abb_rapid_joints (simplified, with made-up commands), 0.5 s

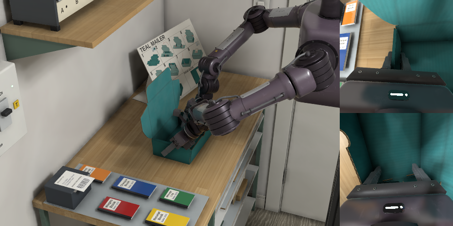R joints 73 28 -106 85 -49 -19 60, 515 -78 26, 23 14 -96, 96 -16 21, 89. L joints 63 29 -104 87 -30 -57 111, 569 109 33, 66 12 -74, -13 -96 -26, 23. Torso joints 850. Base. Camera 47 1624 1199, 27 -81 -53, -95 -31 -1
T_ROB_R: MoveAbsJ [72.8,28.0,-106.3,84.9,-49.2,-19.3,60.4], v10, fine, tool0;
T_ROB_R: g_MoveTo 88.7;
T_ROB_L: MoveAbsJ [63.2,29.2,-103.8,87.1,-30.1,-57.2,110.8], v10, fine, tool0;
T_ROB_L: g_MoveTo 22.5;
Set_torso [849.6];
Set_base [0.0,0.0,0.0];

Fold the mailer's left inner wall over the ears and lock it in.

T_ROB_R: MoveAbsJ [71.8,27.8,-107.2,84.4,-47.5,-20.4,59.8], v20, fine, tool0;
T_ROB_R: g_MoveTo 90.4;
T_ROB_L: MoveAbsJ [63.7,28.1,-106.4,85.0,-28.1,-56.1,111.0], v30, fine, tool0;
T_ROB_L: g_MoveTo 25.5;
Set_torso [848.7];
Set_base [0.2,0.2,0.0];
